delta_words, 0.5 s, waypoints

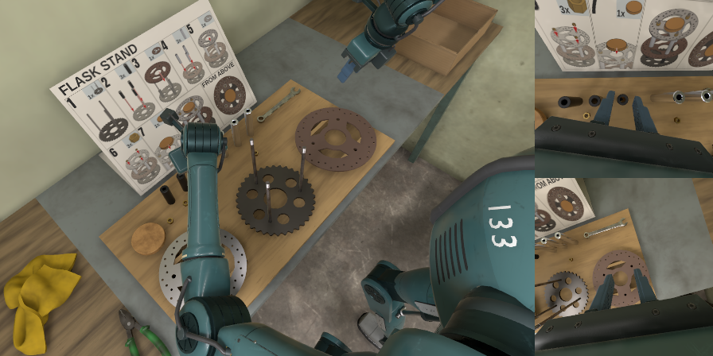R 165 512 592, -25 93 28, 74 0 67, 36. L -188 637 450, -28 86 42, 83 0 56, 32. Base. Camera 724, -3 85 53, 100 3 0

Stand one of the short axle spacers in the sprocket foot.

R right 0 L left 2 down 25 away 1 tipaway 0 B500500500
